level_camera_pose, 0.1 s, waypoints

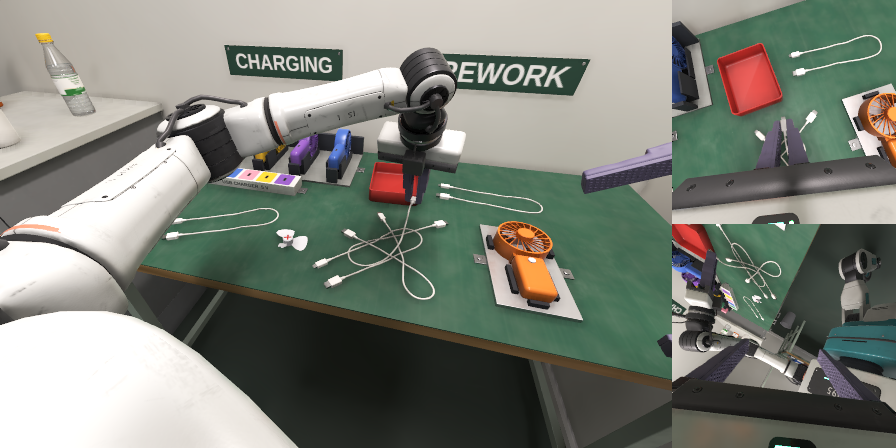R 233 154 161, -85 48 22, -6 34 -94, 128. L 162 324 498, 18 91 37, 91 -1 -41, 11. Base. Head 39 39. Camera 399, 0 63 78, 100 0 0
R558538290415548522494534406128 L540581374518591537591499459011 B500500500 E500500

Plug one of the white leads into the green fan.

L520584378487587547598504521000
